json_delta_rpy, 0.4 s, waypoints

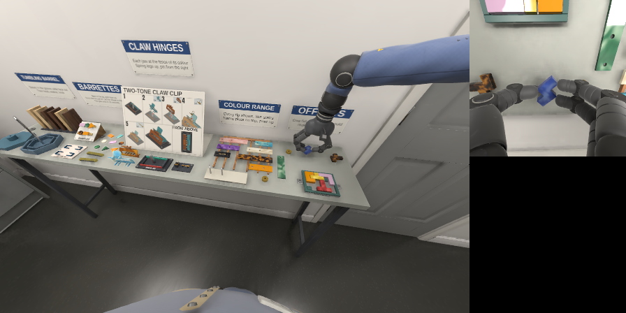R 746 -250 42, 7 2 -100, 10 99 3, 30, tips 0 -28 158, 15 24 160, -15 24 160. Base. Camera 138 8 541, 71 11 -69, 15 -99 0

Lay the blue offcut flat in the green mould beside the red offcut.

{"arm": {"position": {"x": -112.1, "y": -41.2, "z": 8.9}, "rotation": {"roll": 0.2, "pitch": 0.5, "yaw": 28.6}, "grip": 0.10, "thumb": {"thumb_x": 0.0, "thumb_y": 2.4, "thumb_z": -1.2}, "index": {"index_x": 0.0, "index_y": -2.6, "index_z": -0.8}, "middle": {"middle_x": 0.0, "middle_y": -2.6, "middle_z": -0.9}}}
